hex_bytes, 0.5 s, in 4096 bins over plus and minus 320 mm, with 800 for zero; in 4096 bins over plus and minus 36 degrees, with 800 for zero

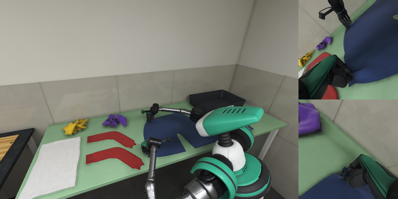R 2 757 1069, -1 100 2, -35 -2 94, 0, tips 14 34 125, 22 49 125, 3 50 126, -13 47 122, -28 49 109. L 11 757 698, -1 100 2, 34 2 -94, 0, tips 15 -37 124, 22 -51 126, 3 -48 126, -12 -47 122, -27 -49 109. Base. Camera 774, 0 45 89, 100 -1 0

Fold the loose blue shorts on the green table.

7C680573A81F8017FFFFF8008008008008008008017F97FD8008008008008008008907F96B7800800800FFF8008008008008047FA800800800800800800800800800800800800
